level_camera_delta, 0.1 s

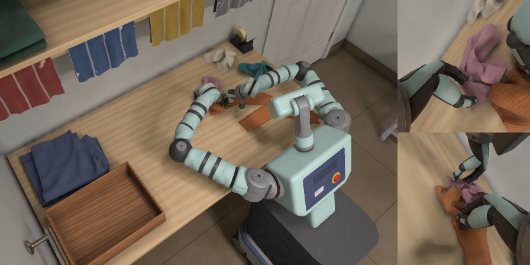R 152 1237 999, -2 100 1, -83 -3 55, 0, tips 19 44 101, 20 56 108, 4 32 99. L 28 1233 1010, -1 100 1, 42 1 -91, 39, tips 13 -14 104, 18 -65 105, 4 -67 105. Base. Camera 2052, 1 83 56, 100 -2 0

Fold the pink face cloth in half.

R501509501499500498500t498523485i495463483m500499499 L500501501500500500501t500502500i500499500m500501500 B500500500
